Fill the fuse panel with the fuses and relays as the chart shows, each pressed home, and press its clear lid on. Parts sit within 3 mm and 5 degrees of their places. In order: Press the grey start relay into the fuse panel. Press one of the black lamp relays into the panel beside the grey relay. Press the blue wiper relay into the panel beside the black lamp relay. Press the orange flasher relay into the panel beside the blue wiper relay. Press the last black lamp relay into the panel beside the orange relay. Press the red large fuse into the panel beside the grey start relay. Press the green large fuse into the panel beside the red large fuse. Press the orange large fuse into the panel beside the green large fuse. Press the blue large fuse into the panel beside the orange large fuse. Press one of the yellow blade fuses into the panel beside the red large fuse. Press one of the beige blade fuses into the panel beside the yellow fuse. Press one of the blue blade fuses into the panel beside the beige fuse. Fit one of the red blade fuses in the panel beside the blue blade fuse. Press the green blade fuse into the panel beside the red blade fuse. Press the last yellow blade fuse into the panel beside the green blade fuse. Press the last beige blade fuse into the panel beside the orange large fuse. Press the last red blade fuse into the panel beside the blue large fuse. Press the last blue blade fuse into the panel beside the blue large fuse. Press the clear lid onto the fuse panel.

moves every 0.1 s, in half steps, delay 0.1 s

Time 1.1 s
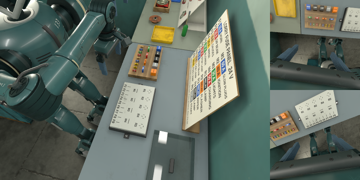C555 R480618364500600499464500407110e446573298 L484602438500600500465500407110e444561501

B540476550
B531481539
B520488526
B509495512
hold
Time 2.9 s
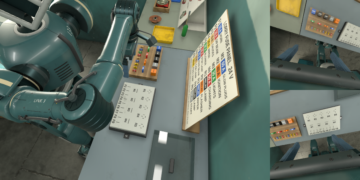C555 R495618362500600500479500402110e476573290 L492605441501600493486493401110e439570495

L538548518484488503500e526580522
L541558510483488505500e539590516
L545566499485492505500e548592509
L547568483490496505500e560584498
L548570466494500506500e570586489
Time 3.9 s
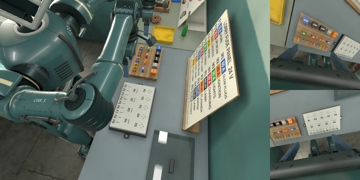C555 R495618362500600499479499402110e476573290 L516636433494597476495476403110e468610493

L531532431515516495500e574508444
L528526436517514493500e564502447
L525518443518512492500e558496446
L520514452516512491500e547492453
L515508463512510491500e535488462
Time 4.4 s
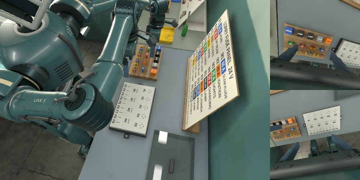C555 R495618362500600499479499402110e476573291 L525645415495600492482491402110e487613478

L512504472509506493500e525488471
L507502481506504494500
L503502492
hold
L500500500500500500500
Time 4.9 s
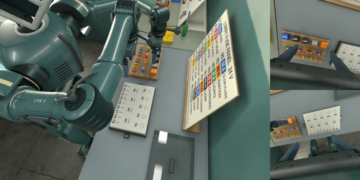C555 R495618362500600499479499402110e476573291 L527647408500600500476500403110e493611472

L500500500
hold
R497500490 L500502500500500500460
R494500476 L500506500500500500460
R488500451 L500510500500500500460
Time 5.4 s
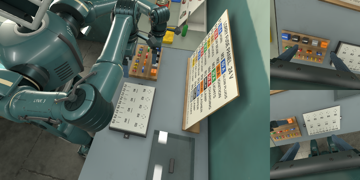C555 R495618362500600499479499402110e476573290 L527647409500600500476500403106e493611472

R482500426 L500514500500500500460
R476500406 L500518500500500500460
R473500397 L502524501500498500460
R473500392e438512407 L502530501500498500466
R474500391 L502532501
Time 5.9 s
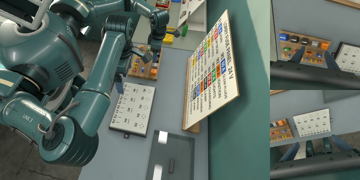C555 R490618342500600500479500402110e468576271 L528651409500600500477500403061e493612472

R472500390 L500532500
R473500392 L500530500497500501500
R473500392 L500526500
R473500392 L502522501500498500500
R472500390e406524447 L500516500
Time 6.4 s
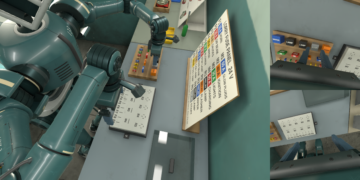C555 R483618313500600500479500402110e448583249 L528659409499600499477499403036e492615473

R474500391 L500512500
R474500395 L500508500
R475500399 L500504500
R479500416498500499500
R484500439
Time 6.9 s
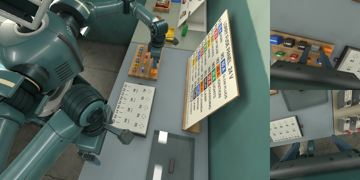C555 R476618284500600500479500402110e424590238 L528662409500600499478499402036e491616473

R491500465
hold
R501500498
hold
hold
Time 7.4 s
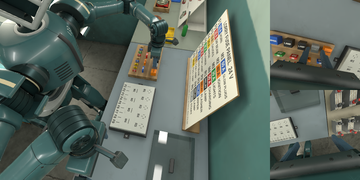C555 R474618275500600499479499402110e417592236 L528662409500600500478499402036e491616473

L500514500
L502526501
L500534500
L500530500
L500518500
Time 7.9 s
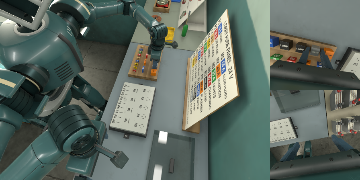C555 R474618276500600499479499402110e417592236 L528667409500600500478500402036e491618473

L500506500
hold
L500500500499500502463
hold
hold
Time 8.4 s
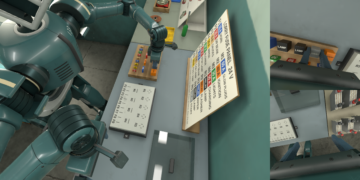C555 R474618276500600499479499402110e417592236 L528669409499600499478499402028e491619473

hold
L500496500
L500484500
L500468500
L502448501
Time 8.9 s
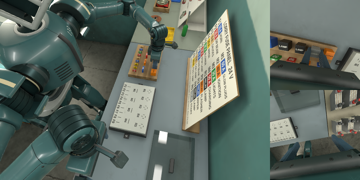C555 R474618276500600499479499402110e417592236 L528667409499600499478499402026e491618473

L499438496
L493444468
L483462434
L478482409
L475496398
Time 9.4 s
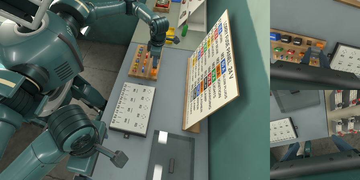C555 R474618276500600499479499402110e417592236 L526654400499600499478499402026e495615468

L474504395e540502419
L475504393499500497500e537484422
L474502395e532480418
L472502394
L472504394
